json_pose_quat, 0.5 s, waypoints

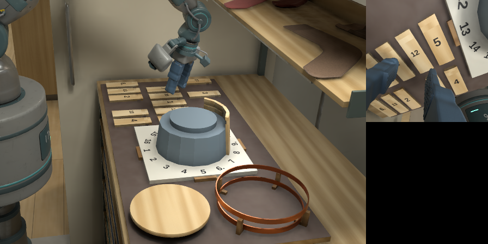R 547 112 111, -25 10 -96, -64 -76 9, 47. Base. Camera 347 -1234 701, 16 87 -46, 99 -15 5
{"arm": {"position": [0.547, 0.112, 0.111], "rotation": [0.001, -0.928, 0.345, 0.138], "gripper": 0.047}, "base": [0.000, 0.000, 0.000]}

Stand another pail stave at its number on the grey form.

{"arm": {"position": [0.524, 0.242, 0.062], "rotation": [-0.058, -0.970, 0.068, 0.227]}}
